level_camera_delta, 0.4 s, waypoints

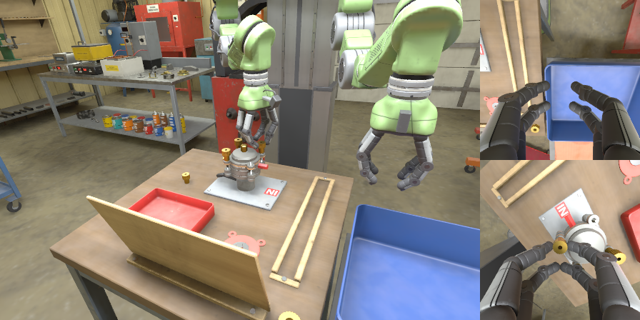R 32 294 666, 0 100 0, -84 1 -54, 20, tips 18 -17 147, 18 18 147, -18 7 143, -18 -8 144. L 259 271 421, 0 100 0, 89 0 -46, 32, tips 18 24 146, 18 -24 146, -18 -24 146, -18 24 146. Base. Camera 1251, -3 47 88, 100 5 0

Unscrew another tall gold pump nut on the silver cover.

R516500501500608500507t500497500i500504500m500504500r500496500 L500500500i500500500m500500500r500500500
